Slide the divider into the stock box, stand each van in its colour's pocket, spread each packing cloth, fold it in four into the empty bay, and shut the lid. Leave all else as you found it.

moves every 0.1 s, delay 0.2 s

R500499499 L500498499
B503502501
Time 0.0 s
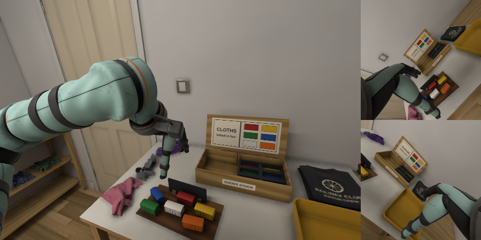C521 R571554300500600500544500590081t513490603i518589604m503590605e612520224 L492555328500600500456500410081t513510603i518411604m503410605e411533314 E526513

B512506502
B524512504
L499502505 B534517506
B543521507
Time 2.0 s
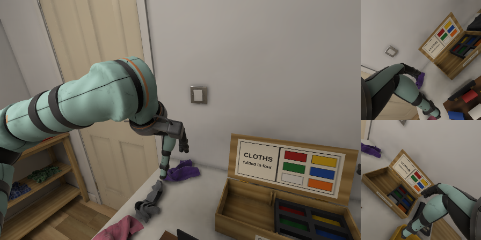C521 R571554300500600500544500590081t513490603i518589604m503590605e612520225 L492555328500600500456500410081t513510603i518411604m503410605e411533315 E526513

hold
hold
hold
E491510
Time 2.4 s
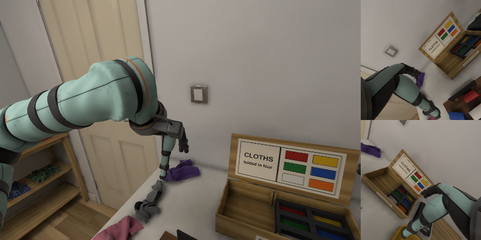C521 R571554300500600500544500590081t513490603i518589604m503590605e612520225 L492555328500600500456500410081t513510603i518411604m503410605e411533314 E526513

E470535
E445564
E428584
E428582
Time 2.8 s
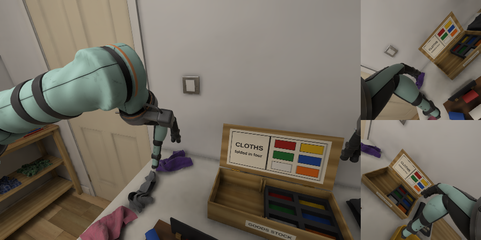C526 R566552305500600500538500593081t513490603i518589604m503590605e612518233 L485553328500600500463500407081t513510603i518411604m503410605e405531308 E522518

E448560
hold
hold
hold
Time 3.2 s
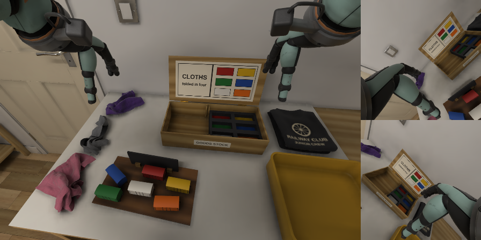C546 R541545323500600500510500600081t513490603i518589604m503590605e606511267 L457545322500600500491500400081t513510603i518411604m503410605e386524280 E506537

hold
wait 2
L502505500500500502500t500499500i500501500m500501500
L504514501501501504500t500494501i500506501m500507500
L507523503501501506500t500489501i500511501m500512500
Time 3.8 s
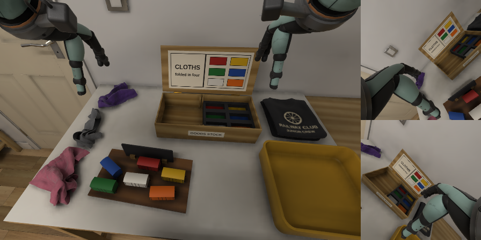C547 R540544324500600500508500600081t513490603i518589604m503590605e606510269 L456545321500600500492500400081t513510603i518411604m503410605e385524278 E505538

L509531504501501507500t500485501i500514501m500512500
L510535505501502508500t500487500i500512500m500512500
L511537505501502509500t500489500i500511500m500512500
L511538505501502510500t500488500i500511500m500512500
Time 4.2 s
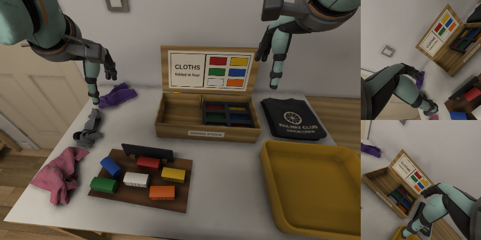C547 R540544324500600500508500600081t513490603i518589604m503590605e606510269 L458556323491600501491500400066t513500605i518422606m503421605e388527283 E505538

L510538505502502510500t500492500i500511500m500512500
L510537505502502509500t500488498i500506499m500502499e519522520
L511537505502501509500t500500499i500502500m500501500e520523520
L510538505501501509500t500499500i500501500m500501500e522523518
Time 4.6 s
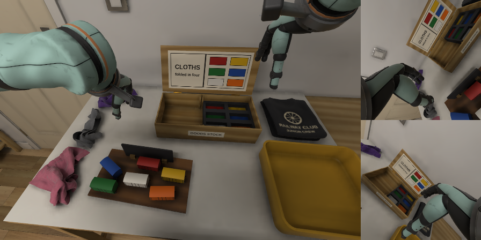C547 R540544324500600500508500600081t513490603i518589604m503590605e606510269 L463575326475597503487500401037t513486605i518437606m504437605e397535294 E505538

L509538505501502509500t501488498i500511498m500507499
L508538503502502507500t500500501i500501500m500502500
L506539501501501505500t500493499i500505499m500503499
L503536501t499505501i500495501m500499501
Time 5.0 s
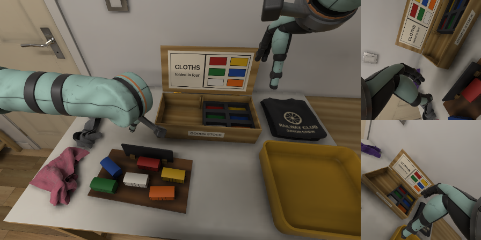C547 R540545324500600500508500600081t513490603i518589604m503590605e606510268 L467593329462592506485500401025t513478603i518443605m504439605e406546301 E505538

L501532500501501501500
L500526499t500504501
L500520498500500500500
L500513498
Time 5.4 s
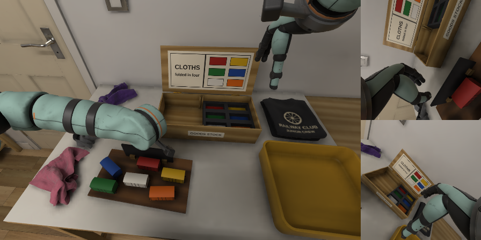C547 R540544324500600500508500600081t513490603i518589604m503590605e606510268 L468607330458591507484500401028t513480604i518441605m503439605e409554303 E505538

L500507499
hold
L500500499
hold
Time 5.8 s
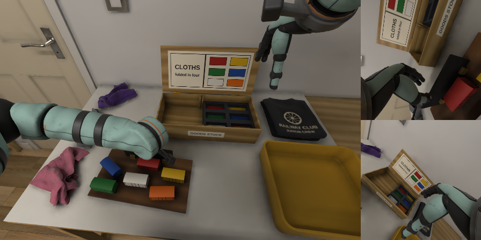C547 R540544324500600500508500600081t513490603i518589604m503590605e606510268 L468614330458591507484500401030t513482605i518439605m503439606e409559302 E505538

hold
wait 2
L499497498
L499496498
L500497498
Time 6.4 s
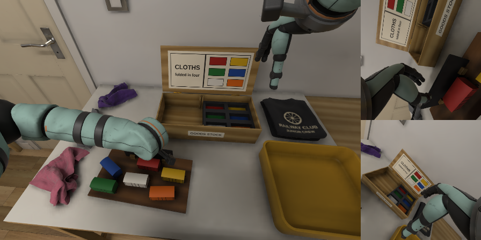C547 R540545324500600500508500600081t513490603i518589604m503590605e606510269 L468615330458591507484500401030t513482605i518439605m503439606e409559302 E505538

hold
hold
L500501499
L500503499
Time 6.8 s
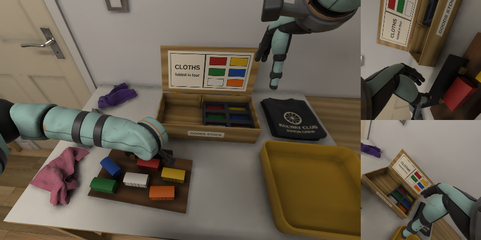C547 R540544324500600500508500600081t513490603i518589604m503590605e606510269 L468614330458591507484500401030t513482605i518439605m503439606e409559302 E505538

L500506499
L500509499
L500510500
L500510500
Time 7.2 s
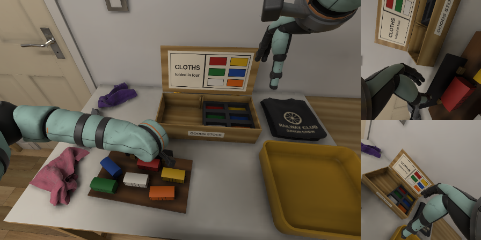C547 R540544324500600500508500600081t513490603i518589604m503590605e606510269 L468617330458591506484500401030t513482605i518439605m503439606e409560302 E505538

L500510499
L500509499
L499507499
L499505499
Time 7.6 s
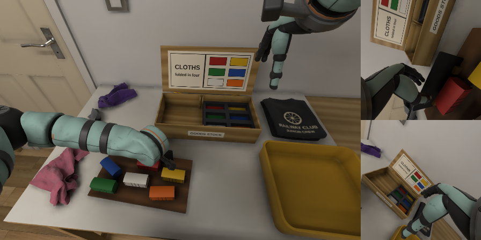C547 R540544324500600500508500600081t513490603i518589604m503590605e606510269 L468622330458591506484500401030t513482605i518439605m503439606e410564302 E505538

L500503499
hold
L500499499
hold
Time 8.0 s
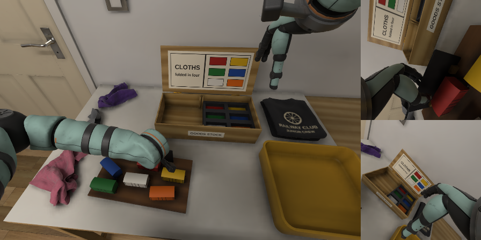C547 R540544324500600500508500600081t513490603i518589604m503590605e606510269 L468625330458591507484500401030t513482605i518439605m503439606e410566302 E505538

hold
Lt500494500i500505500m500506500
hold
Lt500494500i500505500m500506500
Lt500495500i500505500m500506500
Lt500496500i500505500m500506500
Lt500495500i500505500m500506500
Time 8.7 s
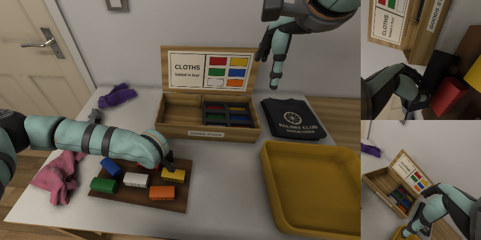C547 R540544324500600500508500600081t513490603i518589604m503590605e606510269 L468625330458591507484500401020t513477605i518444605m504444606e410566302 E505538

Lt500495500i500506500m500506500
Lt500495500i500506500m500506500
Lt500495500i500506500m500506500
Lt500495500i500506500m500505500
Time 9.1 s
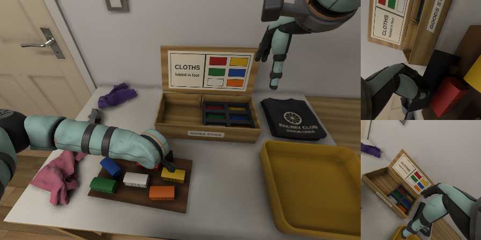C547 R540544324500600500508500600081t513490603i518589604m503590605e606510269 L468625330458591507484500401007t513471605i518451606m504452606e410566302 E505538

Lt500495498i500503498m500502498
Lt501486494i499508496m500505496
Lt502477489i499513493m501507495
Lt503476489i499514493m501508496
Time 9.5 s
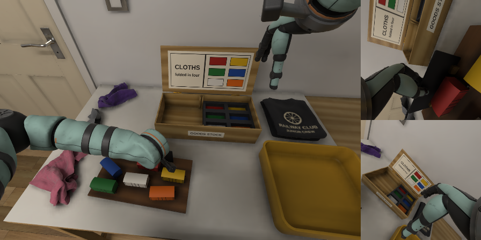C547 R540544324500600500508500600081t513490603i518589604m503590605e606510269 L468625330458591507484500401002t513469605i518455606m503455606e410566302 E505538

Li498514493m501509496
hold
hold
L500495498m499507496
